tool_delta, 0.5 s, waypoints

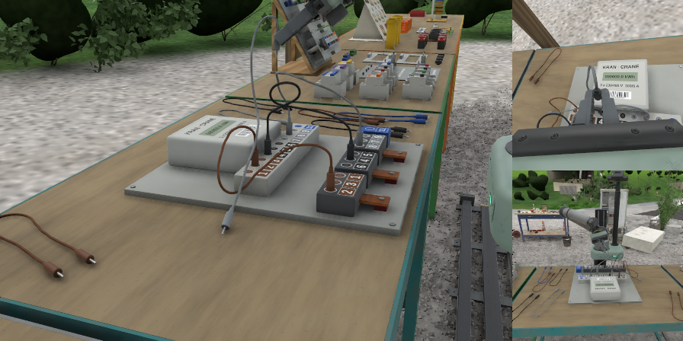R 46 115 989, -77 64 -2, 14 20 97, 11. Base. Camera 1170, 0 35 94, 100 1 0

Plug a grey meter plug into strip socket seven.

R431580519506491467489
